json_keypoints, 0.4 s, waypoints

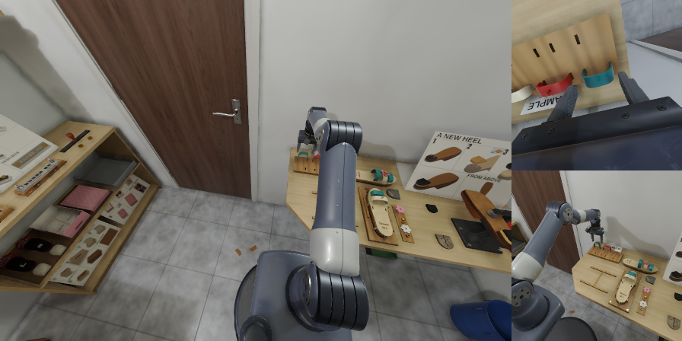R 704 11 88, 0 -1 -100, 0 100 -1, 69. Base. Camera 16 166 760, 60 10 -79, 17 -99 0
{"arm": {"points": [704.1, 11.9, 208.0, 704.1, -33.6, 88.3, 704.4, 55.9, 87.7]}, "base": [0.0, 0.0, 0.000]}

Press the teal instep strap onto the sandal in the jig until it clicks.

{"arm": {"points": [701.5, 13.1, 164.8, 701.2, -31.4, 44.7, 701.5, 58.0, 44.9]}}
